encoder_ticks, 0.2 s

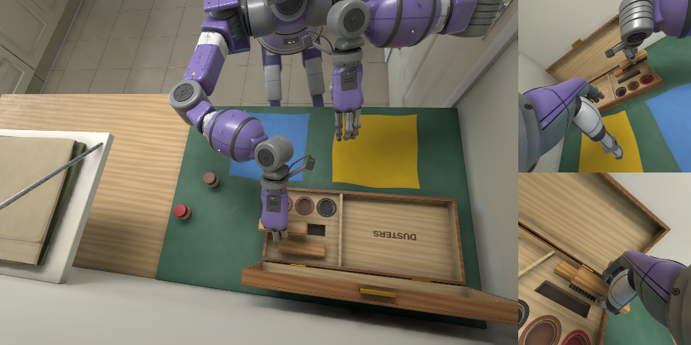R joints 130 23 -86 78 -130 76 -113, 719 -79 107, 15 -2 -99, 97 -17 15, 29, tips 15 26 124, 23 69 125, 7 69 125, -10 43 56. L joints 149 43 -78 125 82 -98 81, 470 91 211, 0 0 -100, -100 -1 0, 96, tips 15 12 123, 21 -106 124, 4 -106 125, -13 -107 122. Torso joints 247. Base. Camera 842 -22 838, -36 -14 -92, 5 98 -17
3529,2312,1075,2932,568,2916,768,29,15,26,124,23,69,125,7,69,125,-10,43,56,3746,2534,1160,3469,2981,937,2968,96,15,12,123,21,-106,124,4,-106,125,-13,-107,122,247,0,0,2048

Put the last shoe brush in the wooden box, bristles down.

3519,2246,1065,2897,549,2922,802,14,17,49,117,23,57,122,6,59,121,-10,42,56,3746,2534,1160,3469,2981,938,2968,96,15,12,123,21,-106,124,4,-106,125,-13,-107,122,247,0,0,2048
